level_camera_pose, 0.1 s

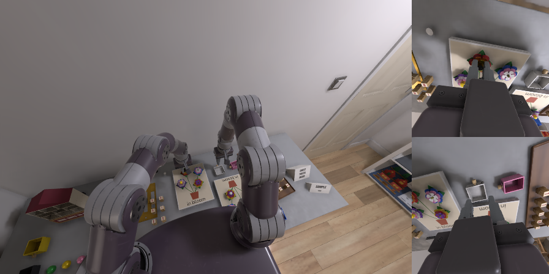R 94 756 451, 0 100 -1, 96 0 27, 38. L -126 804 419, 0 100 0, 96 0 29, 14. Base. Head -17 50. Camera 867, 0 77 64, 100 0 0
R523689363500600499596500527038 L468701355500600500596500529014 B500500500 E500500

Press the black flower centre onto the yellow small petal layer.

L468701355500600500596500529000 E501500
